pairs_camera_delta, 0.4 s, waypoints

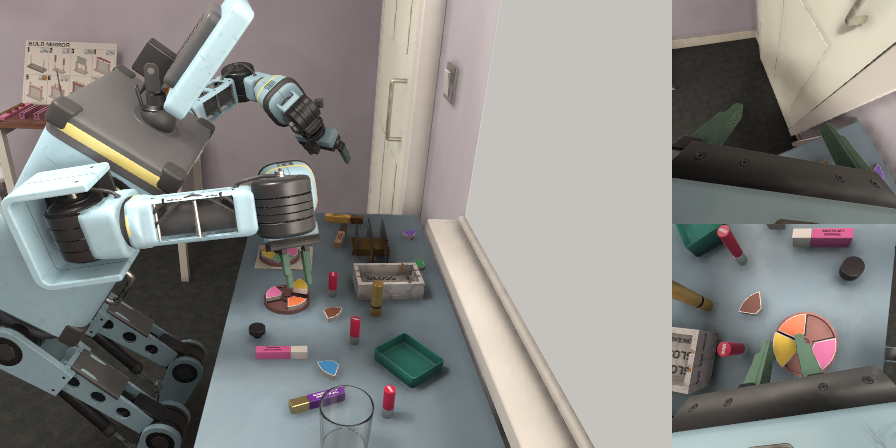R -79 123 1157, 17 98 -6, -92 14 -36, 31. L -21 -200 1550, 31 39 87, 87 25 -42, 110. Base. Camera 1450, 4 -90 -44

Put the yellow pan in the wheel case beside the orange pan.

R: position x=+1 y=+5 z=+2 rotation rx=+0.0 ry=-0.1 rz=-0.1 grip=-4 | L: position x=+0 y=+0 z=+0 | base forward=+0 left=+0 turn_left=+0.0
